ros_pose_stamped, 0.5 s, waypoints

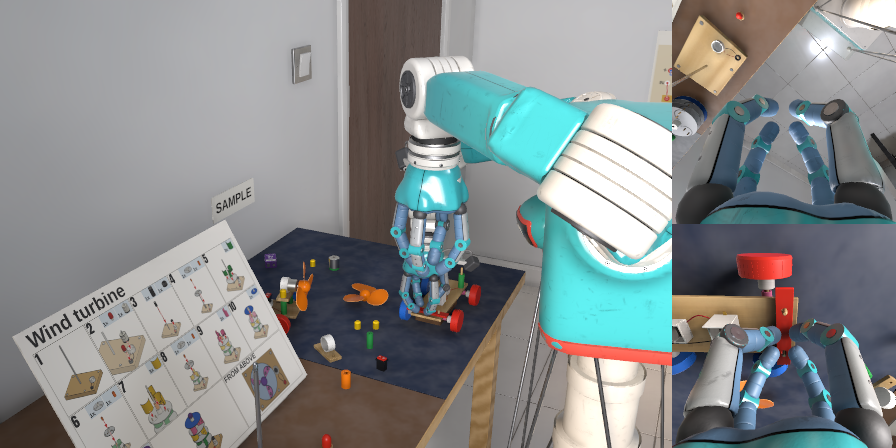R 327 -75 50, 0 -1 -100, 83 56 0, 15, tips 0 -13 122, 16 0 122, 0 15 122, -15 0 122. L 268 322 327, 1 0 -100, -22 -97 0, 18, tips 0 16 123, 16 0 124, 0 -16 123, -16 0 124. Base. Camera 163 1103 689, 25 -89 -37, -96 -27 -1
right_pose: {position: {x: 0.3268, y: -0.0750, z: 0.0504}, orientation: {x: 0.469, y: 0.883, z: -0.004, w: 0.004}}
right_gripper: {position: 0.0148}
right_thumb: {thumb_x: 0.0000, thumb_y: -0.0130, thumb_z: 0.1215}
right_index: {index_x: 0.0156, index_y: 0.0000, index_z: 0.1217}
right_middle: {middle_x: 0.0000, middle_y: 0.0152, middle_z: 0.1222}
right_ring: {ring_x: -0.0154, ring_y: 0.0000, ring_z: 0.1222}
left_pose: {position: {x: 0.2680, y: 0.3215, z: 0.3270}, orientation: {x: 0.994, y: -0.112, z: 0.005, w: 0.002}}
left_gripper: {position: 0.0180}
left_thumb: {thumb_x: 0.0000, thumb_y: 0.0157, thumb_z: 0.1230}
left_index: {index_x: 0.0161, index_y: 0.0000, index_z: 0.1237}
left_middle: {middle_x: 0.0000, middle_y: -0.0157, middle_z: 0.1232}
left_ring: {ring_x: -0.0160, ring_y: 0.0000, ring_z: 0.1237}
base: {forward: 0.0000, left: 0.0000, turn_left: 0.000}

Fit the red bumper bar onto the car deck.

right_pose: {position: {x: 0.3263, y: -0.0743, z: 0.0479}, orientation: {x: 0.469, y: 0.883, z: -0.004, w: 0.004}}
right_gripper: {position: 0.0000}
right_thumb: {thumb_x: 0.0000, thumb_y: -0.0096, thumb_z: 0.1199}
right_index: {index_x: 0.0099, index_y: 0.0000, index_z: 0.1190}
right_middle: {middle_x: 0.0000, middle_y: 0.0075, middle_z: 0.1185}
right_ring: {ring_x: -0.0082, ring_y: 0.0000, ring_z: 0.1190}
left_pose: {position: {x: 0.2678, y: 0.3214, z: 0.3271}, orientation: {x: 0.994, y: -0.112, z: 0.005, w: 0.002}}
left_gripper: {position: 0.0182}
left_thumb: {thumb_x: 0.0000, thumb_y: 0.0156, thumb_z: 0.1230}
left_index: {index_x: 0.0157, index_y: 0.0000, index_z: 0.1238}
left_middle: {middle_x: 0.0000, middle_y: -0.0162, middle_z: 0.1233}
left_ring: {ring_x: -0.0161, ring_y: 0.0000, ring_z: 0.1236}
base: {forward: -0.0001, left: 0.0000, turn_left: 0.000}
